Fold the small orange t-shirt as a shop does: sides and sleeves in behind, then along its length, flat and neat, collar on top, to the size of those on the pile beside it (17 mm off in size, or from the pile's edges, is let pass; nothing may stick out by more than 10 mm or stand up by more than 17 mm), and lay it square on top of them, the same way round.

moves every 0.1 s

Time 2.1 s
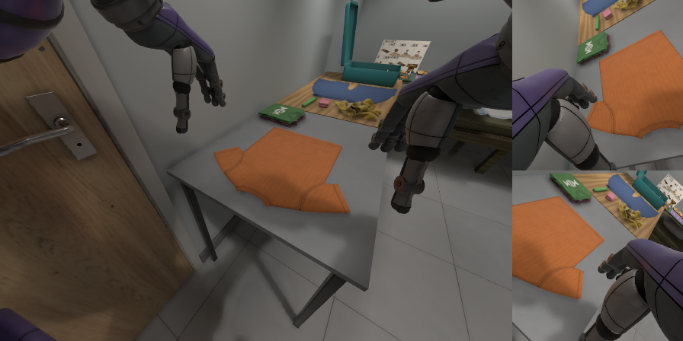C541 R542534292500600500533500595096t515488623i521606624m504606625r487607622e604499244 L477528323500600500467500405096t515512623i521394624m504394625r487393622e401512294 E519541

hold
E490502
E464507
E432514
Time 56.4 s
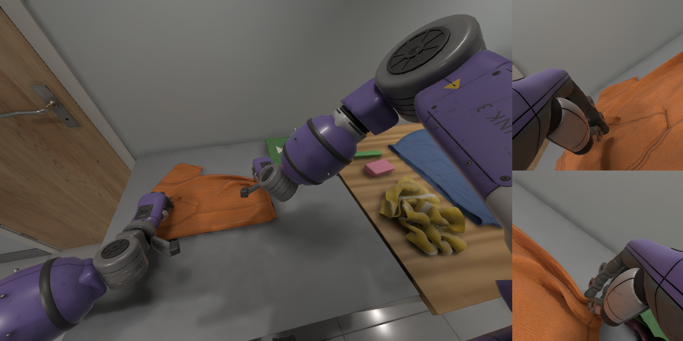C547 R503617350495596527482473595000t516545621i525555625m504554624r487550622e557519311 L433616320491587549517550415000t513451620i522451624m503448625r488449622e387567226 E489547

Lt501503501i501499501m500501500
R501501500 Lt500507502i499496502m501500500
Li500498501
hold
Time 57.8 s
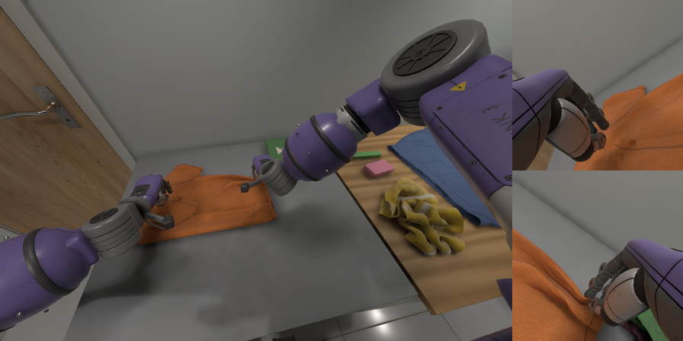C547 R503618352495597522481477595000t516545621i525555625m504554624r487550622e559520311 L431608328493592539518540410007t512464622i522442626m504442625r488442622e386563232 E489547

R499502505496500499500e504502500 L497490517492500499500t500509502i500493501m500495501r500495500
R498497508496500499500e502500500 L496490519494500499500t501506501i499495500m500495500r500495500
R499500506496500499500e502501500 L497497518494500499500t501503501
R499498507496500500500e501500500 L496498519494500499500t501504501i499496500m500496500r500496500
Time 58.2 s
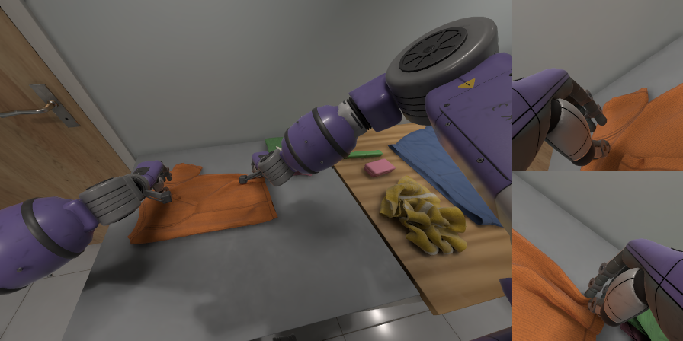C547 R502616354497599517481483597000t516545621i525555625m504554624r487550622e560520311 L430604335494595530518531407020t513471624i522436626m504436626r488436622e387560240 E489547

R499500507496500499500e501501500 L495501520493500498500e505495518
R499500506496500499500e500501500 L494501522493500498500t501503501i500497500m500496500r500496500
R498498507496500500500e500501500 L493499524493500499500t501502500
R498501505496500499500e501502500 L494502524492500499500t502503500i500497499m500496499r500496500
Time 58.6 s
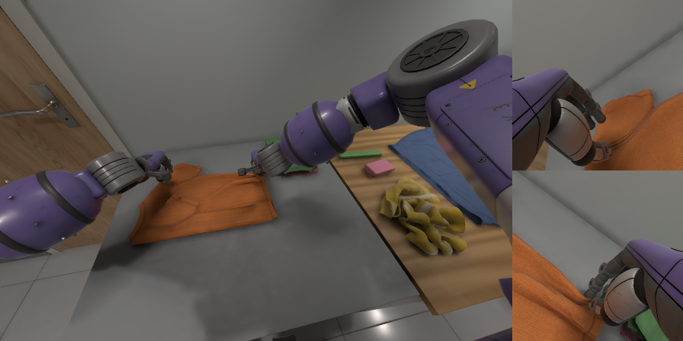C547 R502617357498599511481489598000t516545621i525555625m504554624r487550622e561520311 L428605343496598521519521404026t514474624i521433626m503433626r488433622e390558248 E489547

R499501505497500499500e501502500 L494501524493500499500
R499501505497500500500e502504500 L494501524493500499500t501503500i500496500m501497500r500496500
R499503506497500500500e501504500 L493501523493500499500
R500504506497500499500e498506501 L494500521494500498500t500503500i500497500m500497500r500497500
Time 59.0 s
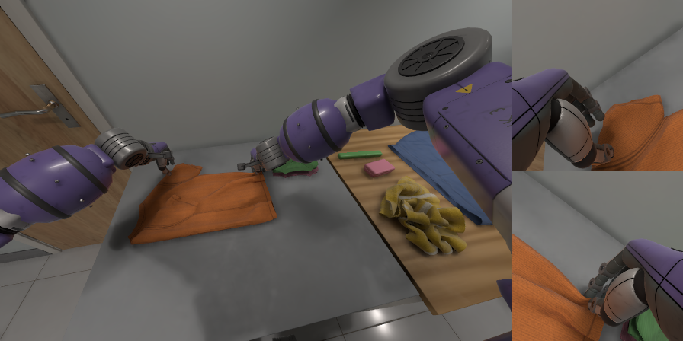C547 R501618359499600506481494598000t516545621i525555625m504554624r487550622e561522311 L425605354498600508519509402033t515477624i521429626m504429625r487428622e395557258 E489547

R499504505496500499500e498506501 L495500519495500498500
R498504505e498507501 L495500518495500499500t500503500i500498500m500497500r500498500
R499503505498500500500e501506500 L496500515496500500500
R499503503498500500500e501506500 L497501511497500500500
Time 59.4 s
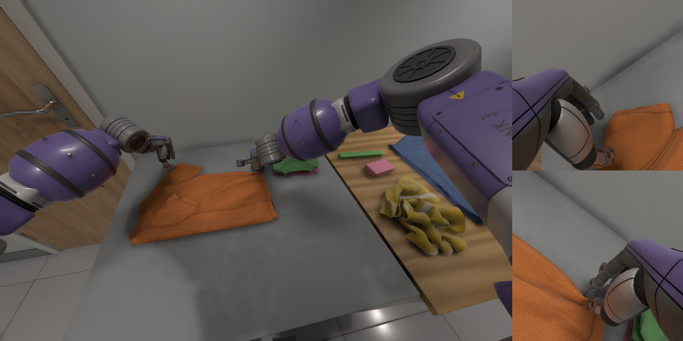C547 R501619361500600501481499598000t516545621i525555625m504554624r487550622e560525311 L423605361500600501519501402039t515480624i521427626m504426625r487426622e400555265 E489547

R500502502498500500500e502506500 L498500507i500499500
R500502501e502506500 L498500504499500500500
hold
hold
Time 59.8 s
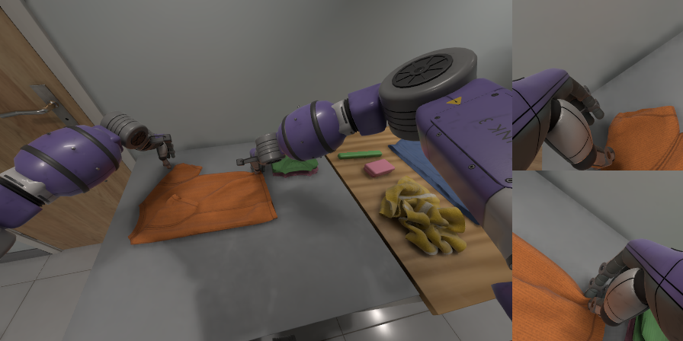C547 R501620361500600500481500598000t516545621i525555625m504554624r487550622e561527311 L422606363500600500519500402039t515480624i521426626m504426625r487426622e402554267 E489547

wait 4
R499499500
hold
hold
hold
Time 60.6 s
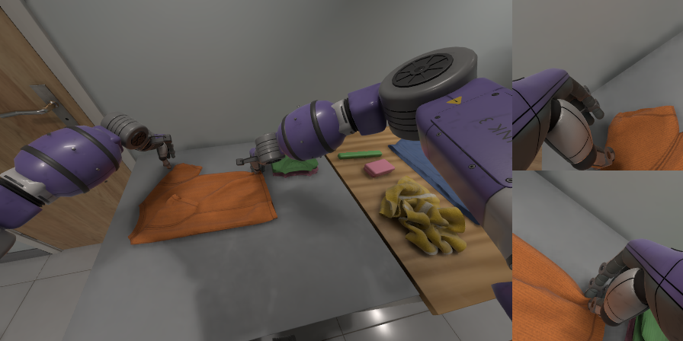C547 R501620361500600500481500598000t516545621i525555625m504554624r487550622e561527311 L422606362500600500519500402039t515480624i521426626m504426625r487426622e402554267 E489547

L501502501
L503505502t500501500r500499500
L505508503
L505511504m500499500
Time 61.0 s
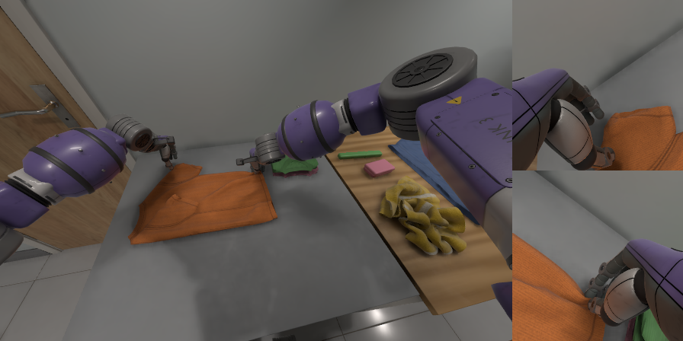C547 R501620361500600500481500598000t516545621i525555625m504554624r487550622e561527311 L424608363500600500519500402040t515481624i521426626m504426625r487425622e403555268 E489547

L505513504
L506515504i500499500
L507515505
L506515504
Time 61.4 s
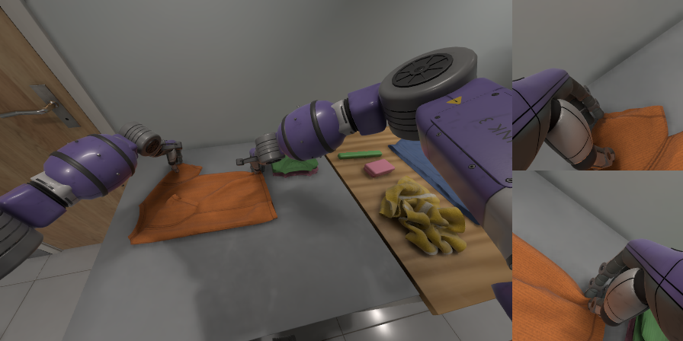C547 R501620361500600500481500598000t516545621i525555625m504554624r487550622e561527311 L426614365500600500519500402041t515481624i521425626m504425625r487425622e406558270 E489547

L505513503
L503510502
L502508501
L500507500
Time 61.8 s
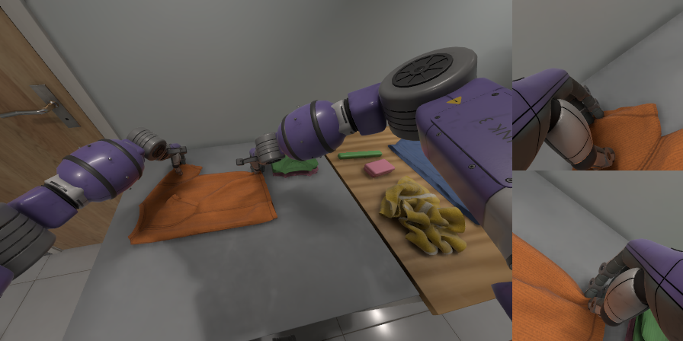C547 R501620361500600500481500598000t516545621i525555625m504554624r487550622e561527311 L428618366500600500519500402041t515481624i521425626m504425625r487425622e409560271 E489547

L499506500
L500505500
L500505500
L500504500
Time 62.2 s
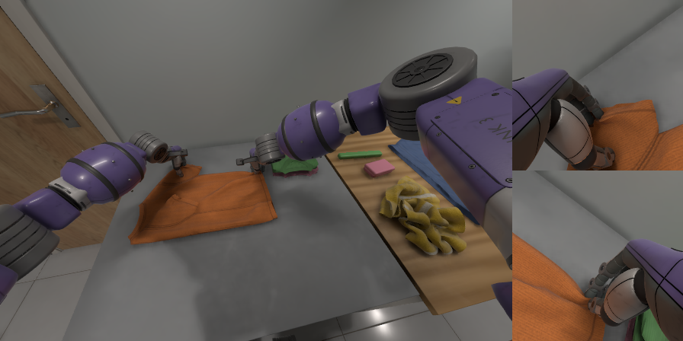C547 R501620361500600500481500598000t516545621i525555625m504554624r487550622e561527311 L428621366500600500519500402041t515481624i521425626m504425625r487425622e410561271 E489547

L500503500
L500503500
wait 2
L500503498t500498500i500502500r500504500
Lt501492499i500505499m500502500r500506500
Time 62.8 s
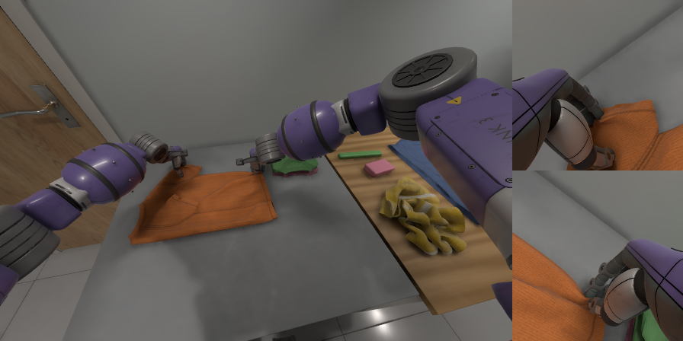C547 R501620361500600500481500598000t516545621i525555625m504554624r487550622e561527311 L428621366500600500519500402041t515481624i521425626m504425625r487426622e410561271 E489547

L500503497t501484497i499509498m500504499
L500503497t502477494i499514497m500507498
L500502497t502477493i499514497m500508498r500503500
L500502497t501486496m500507499r500504500
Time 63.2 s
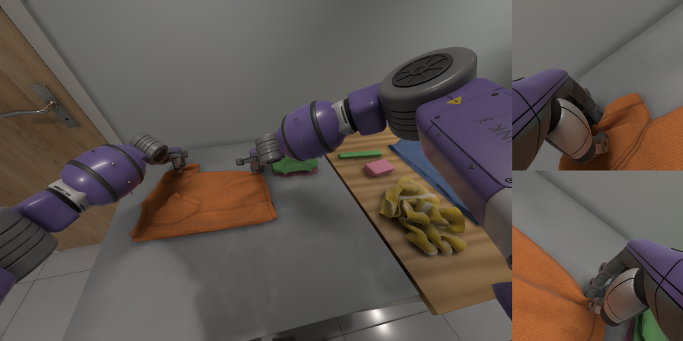C547 R501620361500600500481500598000t516545621i525555625m504554624r487550622e561527311 L428621365500600500519500402008t517459619i520439623m504432623r487431622e409561270 E489547

L501501497t500496499r500505500
Lt499502502i500502501m500502501r500505500
L501501498t499505503i500500501r500504500
L500501497t499506503m500501501r500504500
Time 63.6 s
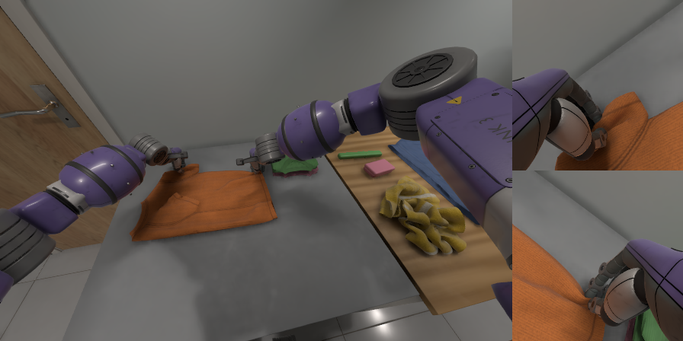C547 R501620361500600500481500598000t516545621i525555625m504554624r487550622e561527311 L428621364500600500519500402004t516458620i520441623m504436624r487437622e408562270 E489547

L500501497t499506503i501499501m500501501r500504500
L500501498
L501502498t500504501
L501502497t500501500i500501500m500501500r500502500
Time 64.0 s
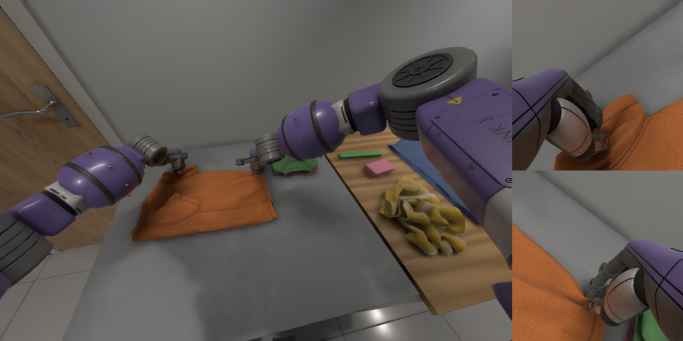C547 R501620361500600500481500598000t516545621i525555625m504554624r487550622e561527311 L428621363500600500519500402009t515463622i521440624m504437624r487441622e408562269 E489547

L500502497t500499500m500502500
L500502497t500497500i500502500
L500502497t501491497i500505498m500503499
L500502497t502485494i499509497m500505498r500501500
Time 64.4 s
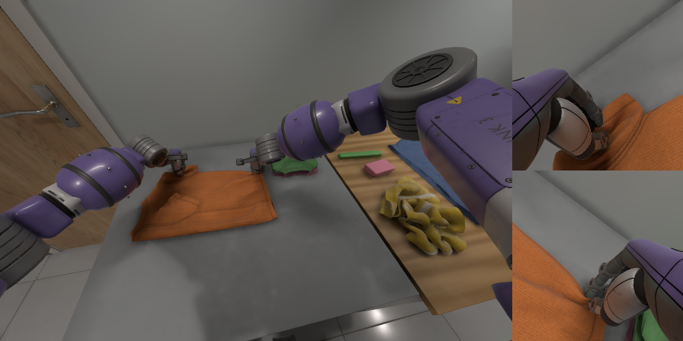C547 R501620361500600500481500598000t516545621i525555625m504554624r487550622e561527311 L428621362500600500519500402003t516459622i521443624m504439624r487442622e407562268 E489547

L500502498t502485494i499510497m500506499
L500501498t502484493i499511497m500505499
L500501497t503481491i500513495m500505499r500501500
L500502497t503480490i500515494m500505498r500503500
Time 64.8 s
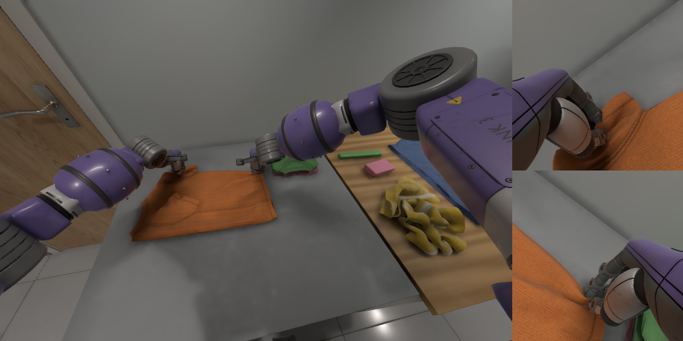C547 R501620361500600500481500598000t516545621i525555625m504554624r487550622e561527311 L428621361500600500519500402000t515456621i521443624m504444623r487443622e406562267 E489547

L500502498
L501502498t503482491
L501502498t503483492i498514495
Lt502484493i497513495m500504499r500501500
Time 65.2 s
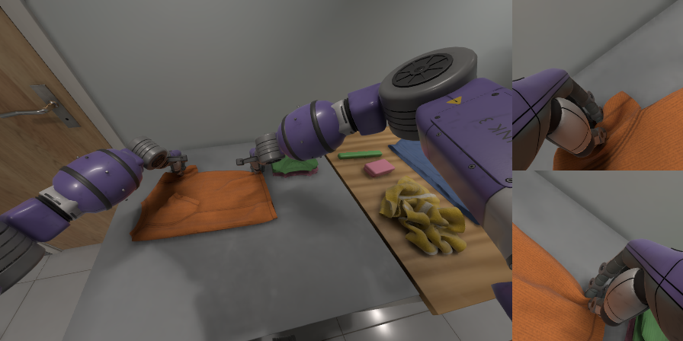C547 R501620361500600500481500598000t516545621i525555625m504554624r487550622e561527311 L429621361500600500519500402000t516455621i523444624m504445623r487446622e406562267 E489547

Lt502485493
Lt503482491i498515494m501505498r500502500
Lt504479490i499517493m501506498
Lt504478489
hold
Li499518493m500507497
hold
Lt504477488
Li499518492m501507497r500501500
hold
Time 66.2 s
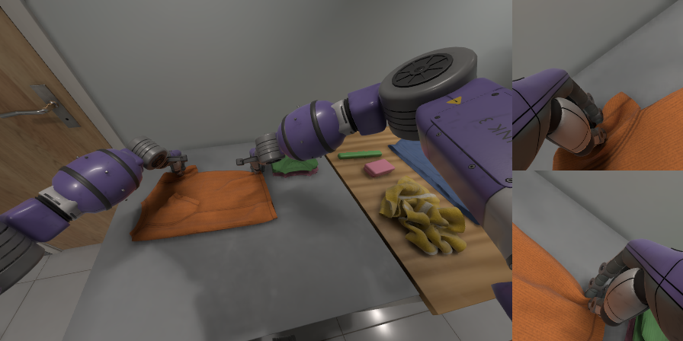C547 R501620361500600500481500598000t516545621i525555625m504554624r487550622e561527311 L429621361500600500519500402000t515455621i522445625m504446624r487448622e406562267 E489547

Lt504476488
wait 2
L500500499500500500500r500501499
L500497499501500500500
L499493499i496518492m501508497
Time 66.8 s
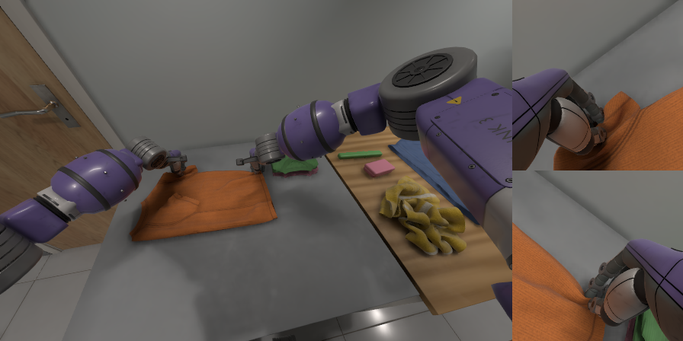C547 R501620361500600500481500598000t516545621i525555625m504554624r487550622e561527311 L429621360500600500519500402000t516455622i523445625m504445624r487449622e405562266 E489547

L499489499502500501500
L500487499503500501500i498519492
L499488499t507476488m501509495e494494498
L499490499502500500500e495494499
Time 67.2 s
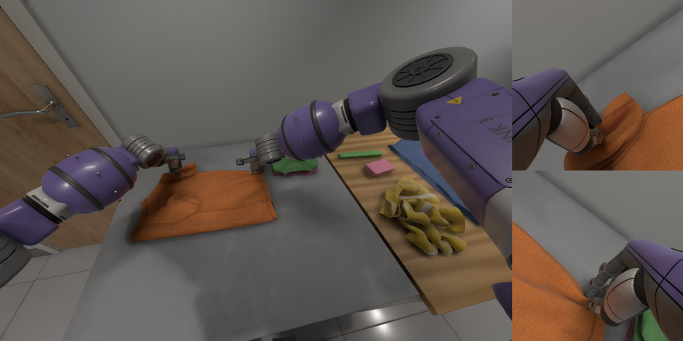C547 R501620361500600500481500598000t516545621i525555625m504554624r487550622e561527311 L428616360499600504519504402000t511455621i516443625m504444626r487450621e403561265 E489547

L500493500r500501500
Li503520491
Lm500510495
L500500500
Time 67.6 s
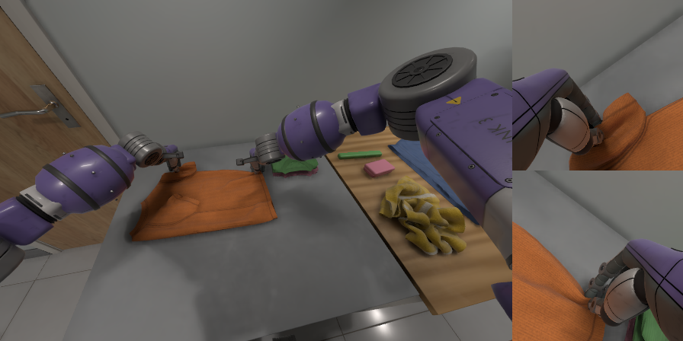C547 R501620361500600500481500598000t516545621i525555625m504554624r487550622e561527311 L428614360499600505519505402000t511455621i516443625m504444626r487451621e402560265 E489547

hold
hold
hold
R500499500 L500498499501500500500
R500498500e506504499 L500496498
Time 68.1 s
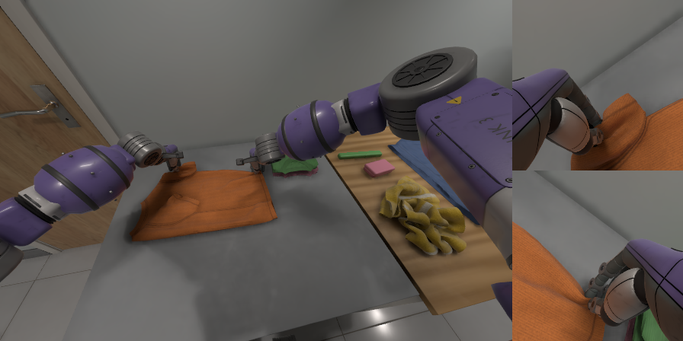C547 R501619361500600500481500598000t516545621i525555625m504554624r487550622e561527311 L428613360499600506519506402000t511455622i517443625m503444625r487451621e402560264 E489547

R501496500501500500500e508506499 L500494497502500501500
R501495500502500500500e507504499 L501492496504500501500
R500494499502500500500 L501491495505500501500
R501494499502500500500 L500491494505500501500
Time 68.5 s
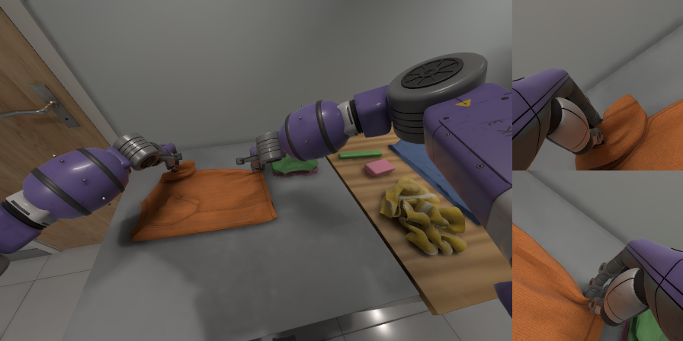C547 R501617361500600503481497598000t516545621i525555625m504554624r487550622e564528311 L428610358498599511519512402000t511455622i517443625m503444625r487451621e399560262 E489547

R500493499502500501500 L501490494505500501500
R500493499502500501500 L501491493505500501500
R501493498503500500500 L501492491506500501500
R501493497503500500500 L502492489507500501500
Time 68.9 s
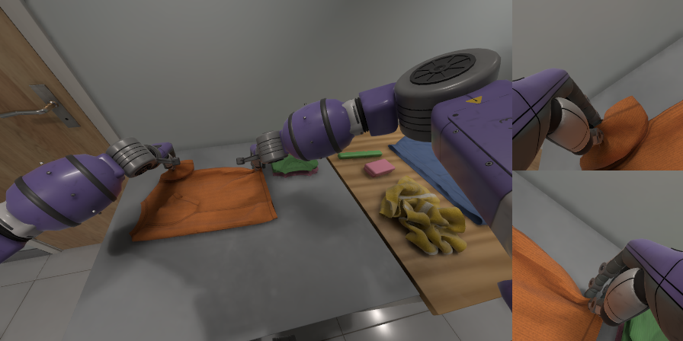C547 R501614361499600507481493598000t516545621i525555625m504554624r487550622e566527310 L429606355496598520519521404000t511455622i517443625m503444625r487451621e396560257 E489547

R501492495503500501500 L503491486507500501500
R501492494503500501500 L503492484508500501500
R501495493503500501500 L503494485508500501500
R502497493503500500500 L503497485507500501500
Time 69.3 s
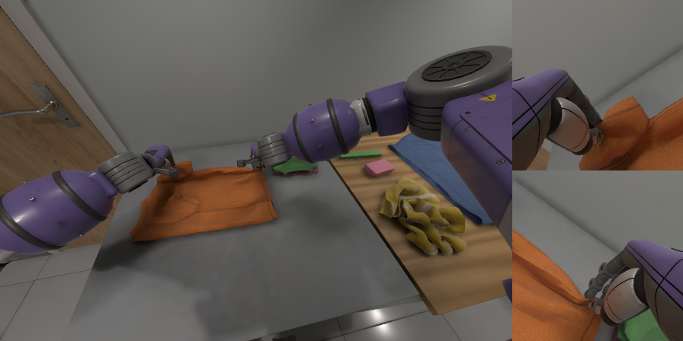C547 R501611359498599511481489598000t516545621i525555625m504554624r487550622e568526310 L430603350495595530518531407000t511455622i517443625m503444625r487451621e392561250 E489547

R502499492503500500500 L502500483506500502500e493502485
R502500491503500501500 L503502483506500501500e493502485
R502501490503500501500 L503504483506500501500e495504485
R502500491504500501500 L503505483505500501500
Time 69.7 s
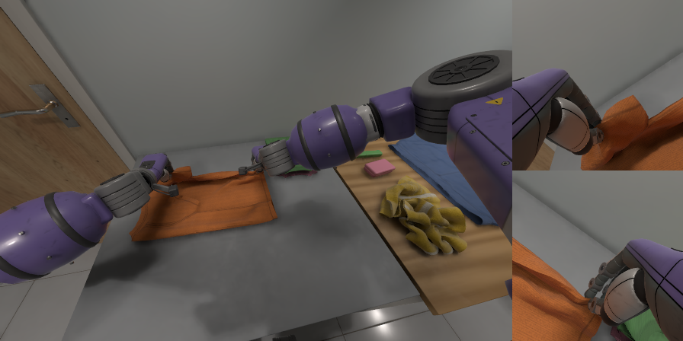C547 R502611355497599516481484597000t516545621i525555625m504554624r487550622e571527309 L431603341492591540517541410000t511455622i517443625m503444625r487451621e390563244 E489547

R501500493 L502504487504500501500
R501500495502500500500 L501503492503500500500
R500500497 L501502496
hold
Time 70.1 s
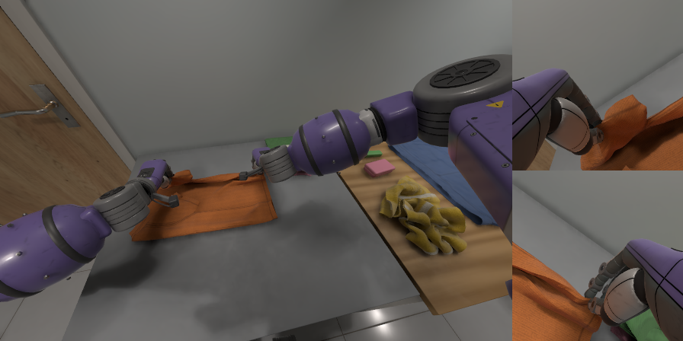C547 R503611353496598519481481596000t516545621i525555625m504554624r487550622e572528309 L432604339492590543517544412000t511455622i517443625m503444625r487451621e389564240 E489547

hold
L500500500
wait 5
R501499499 L500499498
R501499497 L500499496
R502497495 L501498492
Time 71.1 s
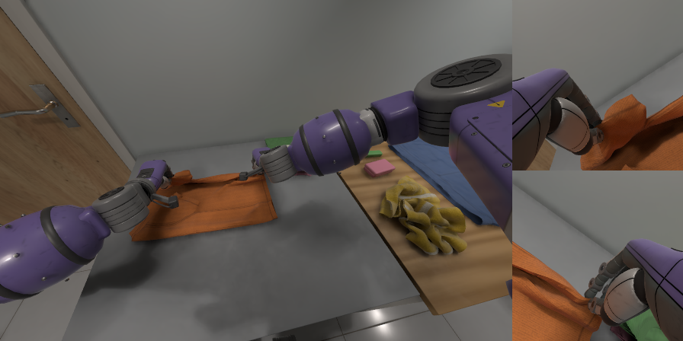C547 R503610352497598519481481596000t516545621i525555625m504554624r487550622e572527308 L432604338492590543517544412000t511455622i517443625m503444625r487451621e388564239 E489547

R502496493 L502497490500500501500
R502495492 L502496488
R501495491 L502497487
R502495492 L501497487
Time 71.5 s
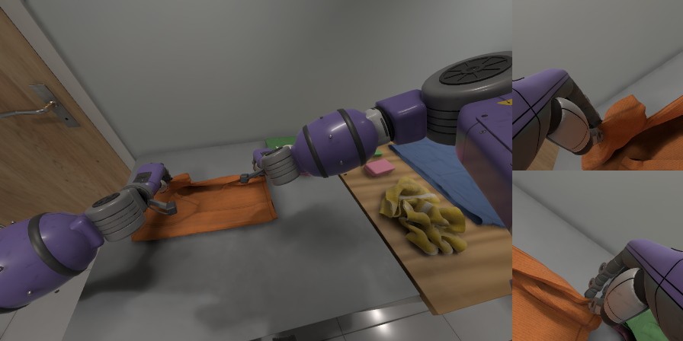C547 R504608349497598519481481596000t516545621i525555625m504554624r487550622e574526308 L433603333491590543517544412000t511455622i517443625m503444625r487451621e387563236 E489547

R502495493 L501497489
R501496494 L502497491
R501498496 L501498494
hold
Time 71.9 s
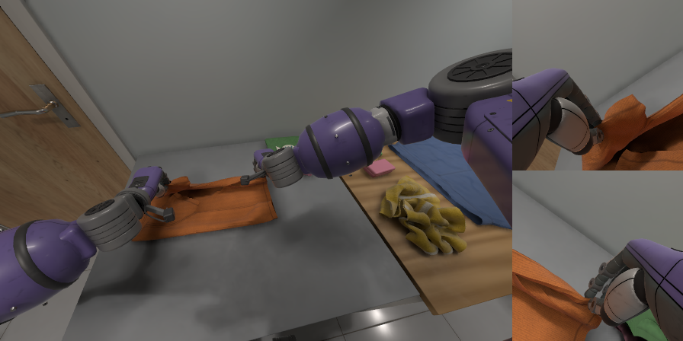C547 R504607346497598519481481596000t516545621i525555625m504554624r487550622e575526307 L433601329491590543517544412000t511455622i517443625m503444625r487451621e386562234 E489547

R500500499
hold
hold
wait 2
R500500499 L501500498
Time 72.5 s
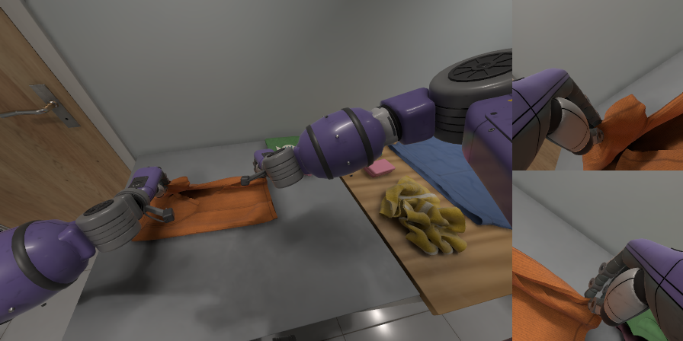C547 R504607346497598519481481596000t516545621i525555625m504554624r487550622e576526307 L433601329491590543517544412000t511455622i517443625m503444625r487451621e386562234 E489547

R500500498 L501500495
R501501496 L501499491
R501501494 L501499489
R502501493 L501499487e496494493
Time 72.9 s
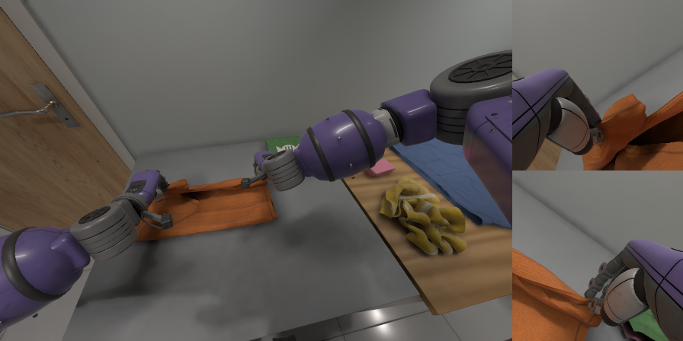C547 R504607344496598519481481596000t516545621i525555625m504554624r487550622e576526307 L433601325492590543517544412000t511455622i517443625m503444625r487451621e385562232 E489547

R502501494 L502499486
R501502494 L501500487
R501503495 L501501489
R501503496 L501502491
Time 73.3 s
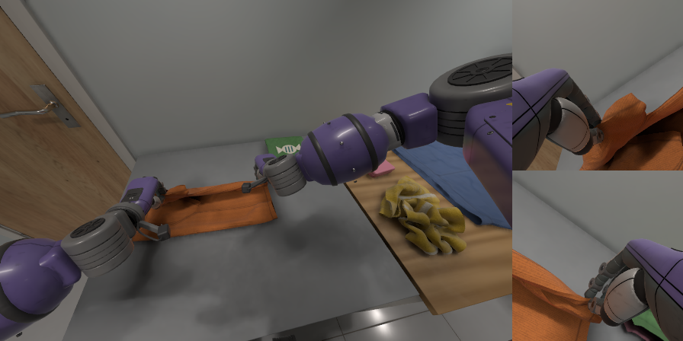C547 R505608342496598519481481596000t516545621i525555625m504554624r487550622e576527307 L434601320491590543517544412000t511455622i517443625m503444625r487451621e384560229 E489547

R501504497 L501504492
R501505498 L501507493
R500506498 L501510493
R500507498 L501512493
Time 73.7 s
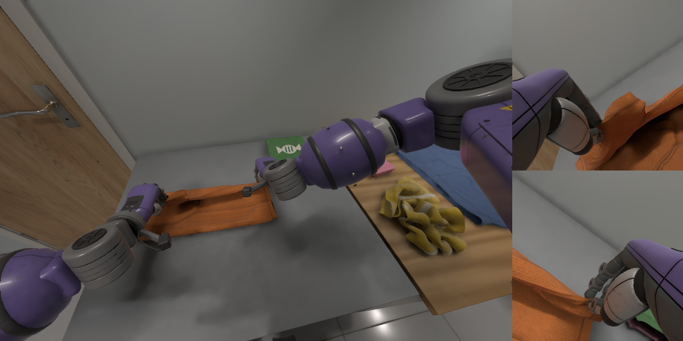C547 R505610341496598519481481596000t516545621i525555625m504554624r487550622e576528307 L434605316491590543517544412000t511455622i517443625m503444625r487451621e384561227 E489547

R501508498 L501513493
R501508499 L501513495
R500506499 L501511496
R500504499 L500509497
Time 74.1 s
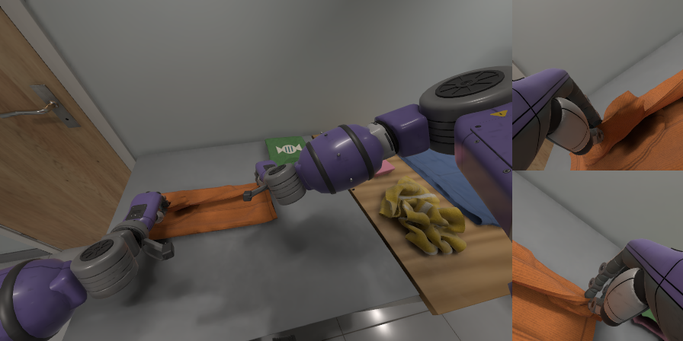C547 R505613340497598519481481596000t516545621i525555625m504554624r487550622e576530307 L435609314491590543517544412000t511455622i517443625m503444625r487451621e384563225 E489547

R500503500 L500506498
R500502500
hold
L500500500
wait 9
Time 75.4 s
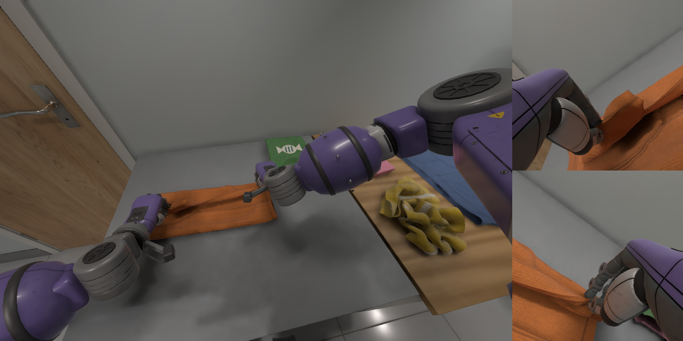C547 R505614340497598519481481596000t516545621i525555625m504554624r487550622e576531307 L435611314491590543517544412000t511455622i517443625m503444625r487451621e385564225 E489547

R500500501e498497501 L500500501
R499501503 L499501502501500500500
R499501505 L499502504
R499502506 L499503506502500500500
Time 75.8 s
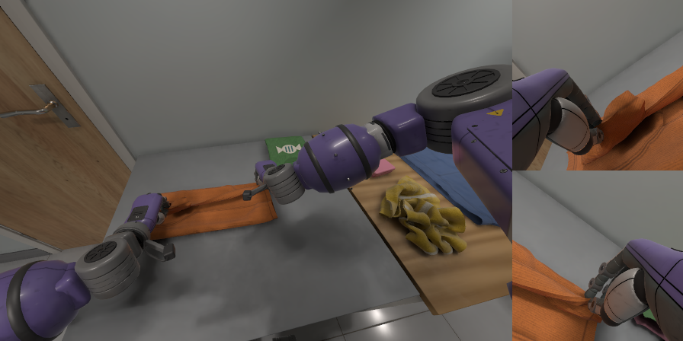C547 R505614341497598519481481596000t516545621i525555625m504554624r487550622e575530308 L435611315491590544517544412000t511455622i517443625m503444625r487451621e385564225 E489547

R499502508501500500500 L499503508502500500500
R498503509 L498504509502500500500
R498503509 L498504509502500501500e502502505
R498503510 L499504508502500501500e502502505
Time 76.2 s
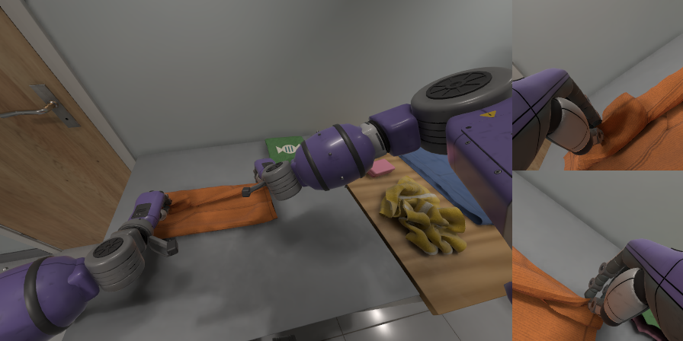C547 R504615345497598520481480596000t516545621i525555625m504554624r487550622e574531308 L434613319491588547517547414000t511455622i517443625m503444625r487451621e386565226 E489547

R498502509 L499503508502500500500e502503504
R499502507501500501500 L499503507502500500500e502503503
R499501505 L499502505
R499500504 L500501503501500500500
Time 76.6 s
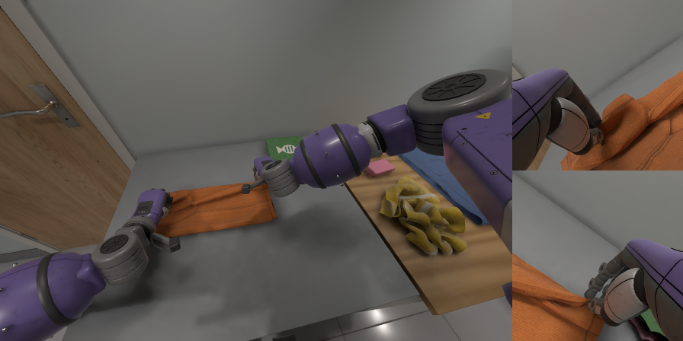C547 R504616348496598520481479596000t516545621i525555625m504554624r487550622e573532308 L433614321491587548517549415000t511455622i517443625m503444625r487451621e387566228 E489547

R499500502 L500501501
hold
hold
hold
R500499500 L500498501
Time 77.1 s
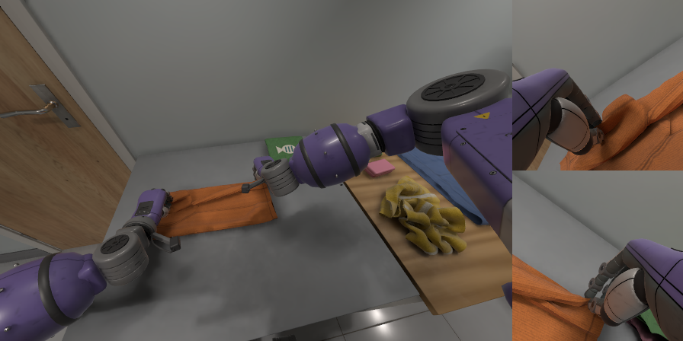C547 R504616349496598520481479596000t516545621i525555625m504554624r487550622e573532308 L433614322491587549517550415000t511455622i517443625m503444625r487451621e387567228 E489547

R500498501 L500495502
R500496501499500499500 L500490504499500500500
R500495501 L499487506498500500500
R500494502499500500500 L499484507497500500500
